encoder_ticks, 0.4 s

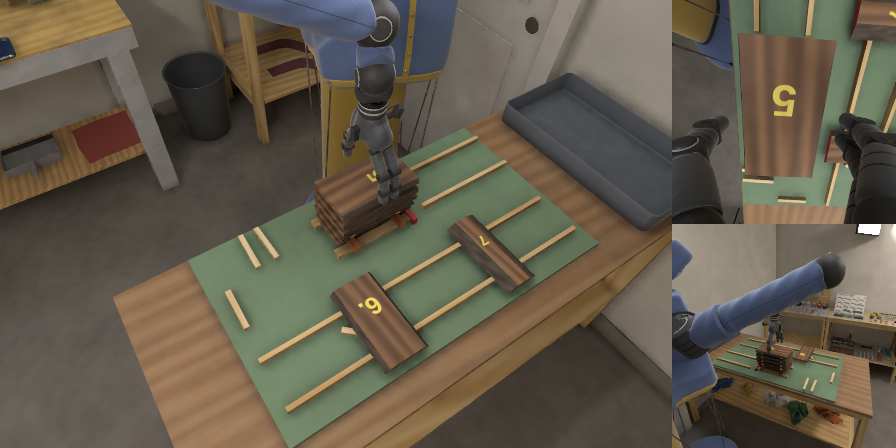R joints 123 36 -114 131 -70 16 158, 572 -136 207, 1 1 -100, 91 42 1, 145, tips 0 -85 176, 15 82 178, -15 83 178. Torso joints 705. Base. Camera 1326 -326 1032, -59 9 -80, 14 99 1
3444,2457,747,3544,1257,2229,3848,145,0,-85,176,15,82,178,-15,83,178,705,0,0,2048

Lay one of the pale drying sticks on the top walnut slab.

3458,2498,728,3513,1236,2244,3652,114,0,-70,177,15,64,178,-15,64,178,705,0,0,2048
